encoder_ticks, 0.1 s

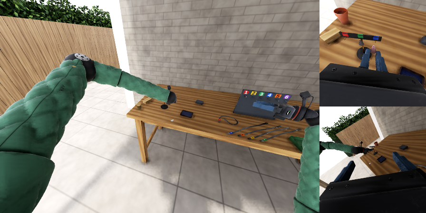R joints 18 30 26 118 -87 76 -15, 695 -438 275, 64 76 -7, 73 -63 -27, 110. L joints 107 21 -124 95 39 -58 -84, 974 37 110, 83 6 -56, -2 -99 -14, 17. Torso joints 584. Camera 151 9 565, 84 11 -54, 13 -99 0
2256,2386,2339,3393,1053,2918,1872,110,3262,2292,631,3124,2487,1388,1090,17,584

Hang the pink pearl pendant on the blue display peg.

2256,2386,2340,3394,1054,2918,1872,110,3256,2288,632,3112,2485,1396,1087,15,585
